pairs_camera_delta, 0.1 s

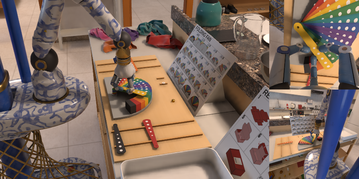R -37 4 1338, 5 81 59, 100 -3 -6, 26, tips 0 -21 132, 20 11 133, -17 9 132. Base. Camera 1573, -2 -85 -52

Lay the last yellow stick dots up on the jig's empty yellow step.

position x=+0 y=+3 z=+2 rotation rx=-0.1 ry=+0.0 rz=+0.0 grip=-15 thumb thumb_x=+0 thumb_y=+2 thumb_z=-1 index index_x=-7 index_y=-3 index_z=-3 middle middle_x=+5 middle_y=-1 middle_z=-2 | base forward=+0 left=+0 turn_left=+0.0
